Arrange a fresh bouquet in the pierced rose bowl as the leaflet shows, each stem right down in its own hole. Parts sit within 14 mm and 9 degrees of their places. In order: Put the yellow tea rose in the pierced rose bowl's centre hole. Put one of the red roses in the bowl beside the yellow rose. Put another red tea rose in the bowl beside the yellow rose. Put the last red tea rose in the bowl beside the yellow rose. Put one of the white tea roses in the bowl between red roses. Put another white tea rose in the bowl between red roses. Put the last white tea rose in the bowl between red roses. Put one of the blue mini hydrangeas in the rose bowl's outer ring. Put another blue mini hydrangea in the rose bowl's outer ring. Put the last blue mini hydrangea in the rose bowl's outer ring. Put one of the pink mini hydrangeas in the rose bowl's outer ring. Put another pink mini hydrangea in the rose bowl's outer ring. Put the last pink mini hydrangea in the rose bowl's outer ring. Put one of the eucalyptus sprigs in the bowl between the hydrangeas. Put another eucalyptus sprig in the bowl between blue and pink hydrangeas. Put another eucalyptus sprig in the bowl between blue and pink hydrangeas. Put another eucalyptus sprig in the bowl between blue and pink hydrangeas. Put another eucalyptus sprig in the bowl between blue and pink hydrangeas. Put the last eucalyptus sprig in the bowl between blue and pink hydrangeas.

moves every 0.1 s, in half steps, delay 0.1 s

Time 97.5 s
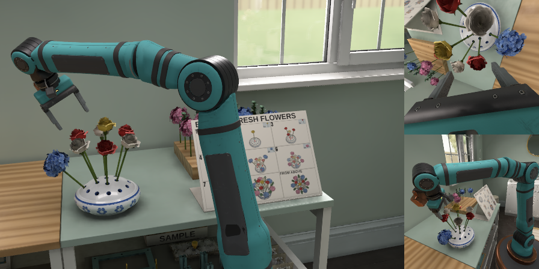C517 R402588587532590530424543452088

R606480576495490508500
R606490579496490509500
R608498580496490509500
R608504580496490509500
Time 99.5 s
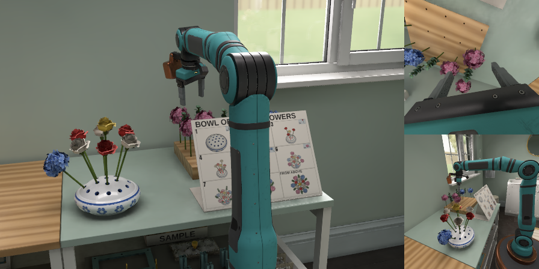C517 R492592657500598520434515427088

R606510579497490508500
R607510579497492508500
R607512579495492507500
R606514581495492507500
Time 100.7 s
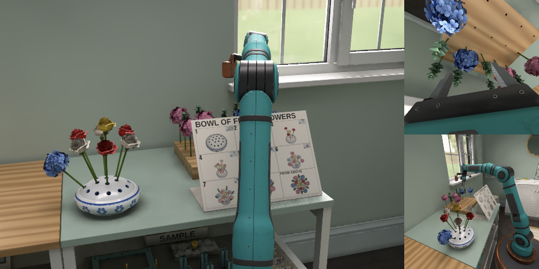C517 R541602696484598511445500417088

R508522509
hold
hold
hold
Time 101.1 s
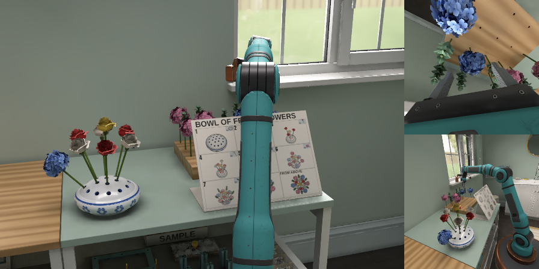C517 R543606699483598511445500416088

hold
hold
hold
R496500498
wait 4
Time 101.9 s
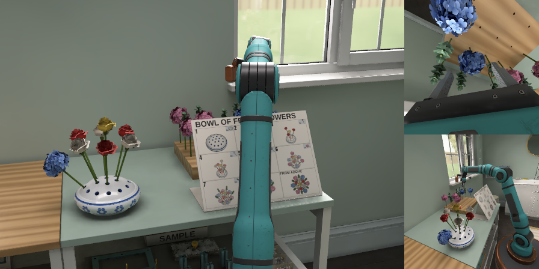C517 R543606699483598511445500416088

R496514501500500500506
R492528503
R487554506
R484570508
R483580507
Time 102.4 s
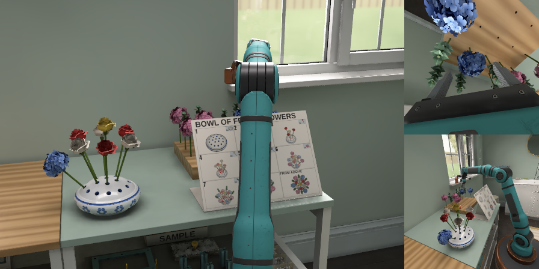C517 R542611700483598511445500416094

R486578507
R491560504
R493542500
hold
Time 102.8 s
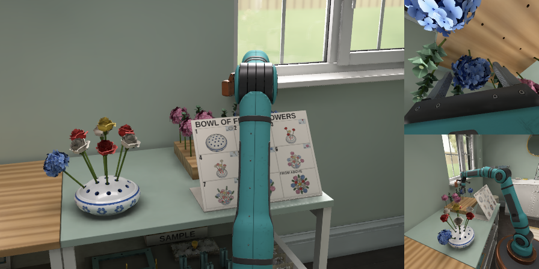C517 R539624701483598511445500416094

R498508497
hold
hold
R499500498
R499500498500500500479
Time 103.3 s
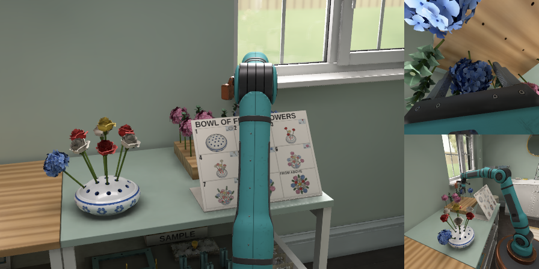C517 R539625701483598511445500416094

hold
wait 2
R499498498
R499484498
R499466498
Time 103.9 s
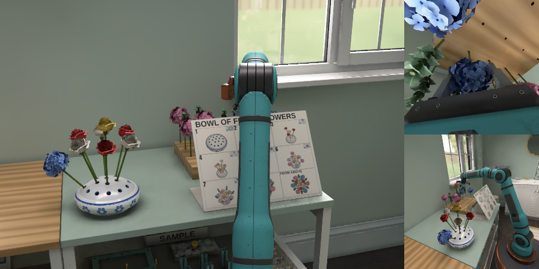C517 R539625701483598511445500416076

R501444497
R499432496
R496424491
R491426482
